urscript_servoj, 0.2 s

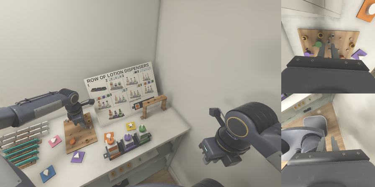R joints -14 -37 -3 132 -21 89 14, 169 -270 240, 0 0 -100, 0 -100 0, 20. L joints 28 48 40 89 -55 66 -43, 524 237 49, 0 0 -100, -97 -25 0, 19. Torso joints 529. Base. Camera 53 -14 697, 71 -13 -69, -17 -98 0
servoj([-0.2514, -0.6383, -0.0483, 2.3007, -0.3717, 1.5583, 0.2380]) # right
rq_move(209) # right
servoj([0.4878, 0.8393, 0.6956, 1.5460, -0.9648, 1.1436, -0.7545]) # left
rq_move(212) # left
set_torso([0.529])
set_base([0.000, 0.000, 0.0000])

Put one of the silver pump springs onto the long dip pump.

servoj([0.4879, 0.8439, 0.6923, 1.5471, -0.9684, 1.1382, -0.7529]) # left
set_base([0.000, 0.000, -0.0001])
